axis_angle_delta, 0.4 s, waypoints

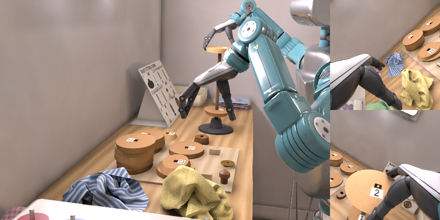R 456 -492 1151, 2 32 -95, 100 5 4, 96, tips 14 -21 119, 22 113 121, 4 109 124. L 409 319 1052, 0 0 -100, -100 0 0, 96, tips 15 12 123, 21 -106 124, 4 -106 125. Base. Camera 313 1260 1289, 21 -95 -24, -98 -22 2

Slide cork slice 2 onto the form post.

right position: 0.0 0.0 -5.0; rotation: 0.40 -0.84 -0.36 0.1; thumb: 0.0 2.3 0.7; index: -0.3 -2.0 0.6; middle: 0.2 -1.0 0.1
left position: 0.0 0.0 0.0
base: 0.0 0.0 0.0
